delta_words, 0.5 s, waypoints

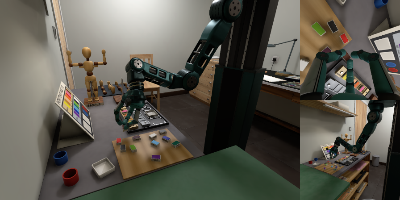R -116 344 598, -43 89 -14, -69 -22 69, 19, tips 0 -21 152, 10 6 148, -18 11 152. Base. Camera 1215, 0 37 93, 100 1 0

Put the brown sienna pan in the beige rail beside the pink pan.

R left 21 away 126 cw 38 close 12t500503499i505503502m504498498 B500500500
